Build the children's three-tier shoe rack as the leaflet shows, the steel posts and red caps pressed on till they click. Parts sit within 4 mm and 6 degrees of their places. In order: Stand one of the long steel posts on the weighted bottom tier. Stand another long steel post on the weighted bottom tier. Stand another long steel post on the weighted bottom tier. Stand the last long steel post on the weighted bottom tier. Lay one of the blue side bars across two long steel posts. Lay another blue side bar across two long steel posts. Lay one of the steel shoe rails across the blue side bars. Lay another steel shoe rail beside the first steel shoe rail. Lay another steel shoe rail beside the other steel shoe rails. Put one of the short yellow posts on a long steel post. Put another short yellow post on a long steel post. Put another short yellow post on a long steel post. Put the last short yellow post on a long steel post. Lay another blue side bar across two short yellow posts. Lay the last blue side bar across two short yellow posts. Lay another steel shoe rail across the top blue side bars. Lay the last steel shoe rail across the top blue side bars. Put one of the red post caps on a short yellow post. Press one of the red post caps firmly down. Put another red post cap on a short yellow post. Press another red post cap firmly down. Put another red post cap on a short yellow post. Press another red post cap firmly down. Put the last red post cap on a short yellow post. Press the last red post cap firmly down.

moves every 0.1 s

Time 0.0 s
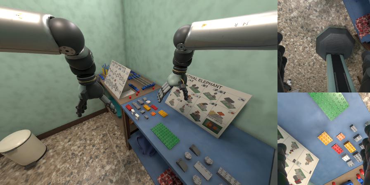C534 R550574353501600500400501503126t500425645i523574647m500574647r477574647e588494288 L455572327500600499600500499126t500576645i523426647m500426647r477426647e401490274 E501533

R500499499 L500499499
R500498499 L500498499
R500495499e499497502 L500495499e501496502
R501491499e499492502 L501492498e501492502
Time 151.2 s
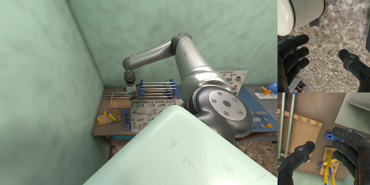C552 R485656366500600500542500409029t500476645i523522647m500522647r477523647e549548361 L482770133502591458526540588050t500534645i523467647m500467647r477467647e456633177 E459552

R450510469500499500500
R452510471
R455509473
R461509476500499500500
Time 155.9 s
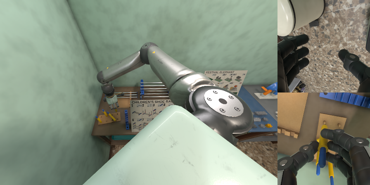C552 R453665350500600500543500410011t500484645i523504644m500512644r477505644e516556357 L482770133502591458526540588050t500534645i523467647m500467647r477467647e456633178 E459552

R508449503e516470506
R518447508e524470507
R529453515e536473508
R538462522e541472506
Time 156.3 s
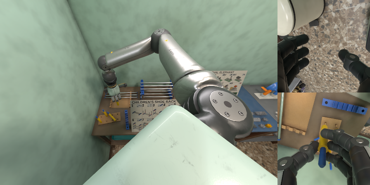C552 R460644353500600500543500410011t500484645i523504644m500512644r477505644e527543360 L482770133502591458526540588050t500534645i523467647m500467647r477467647e457633178 E459552

R546474526500501500500e545475503
R550483527e548484501
R551490527e550494499
R551494528500501500500e549500497
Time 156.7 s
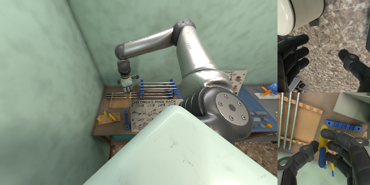C552 R484635367499600500542500409011t500484645i523504644m500512644r477505644e549536360 L482770133502591458526540588050t500534645i523467647m500467647r477467647e456633178 E459552

R553496528e547502494 Le500500500
R553495528500501499500
R552496528500501499500
R551496528500501500500
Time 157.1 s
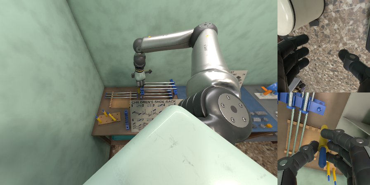C552 R504634378499600499541500409011t500484645i523504644m500512644r477505644e569537357 L482770133502591458526540588050t500534645i523467647m500467647r477467647e456633178 E459552

R552496528501501500500
R552496528501501500500
R553496528500501499500e528504487
R553495528500501499500e523503488
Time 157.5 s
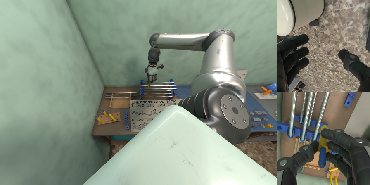C552 R530632392499600499539499408011t500484645i523504644m500512644r477505644e584540351 L481770133502591458526540588050t500534645i523467647m500467647r477467647e456633178 E459552

R551495528501501499500e520506489
R551496527501501499500
R551496528501501500500
R551495528501501500500
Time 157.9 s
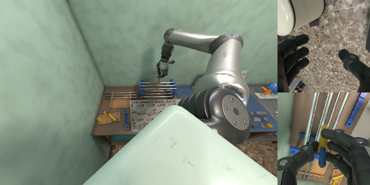C552 R553631405498600499538500408011t500484645i523504644m500512644r477505644e592543346 L481770133502591458526540588050t500534645i523467647m500467647r477467647e455633177 E459552

R552496527501501499500
R551497527
R549498526500501499500
R546500524
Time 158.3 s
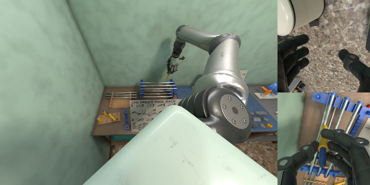C552 R575630417499600499537499407011t500484645i523504644m500512644r477505644e590543347 L481770133502591458526540588050t500534645i523467647m500467647r477467647e455633177 E459552

R539504521
R532507517
R522509512
R512509506e487503507
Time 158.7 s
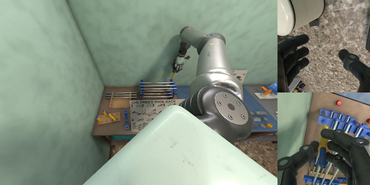C552 R588634424499600499537499407011t500484645i523504644m500513644r477505644e580545353 L481770133502591458526540588050t500534645i523467647m500467647r477467647e455633177 E459552

R505505501
R501500499
R500498498501501500500
hold
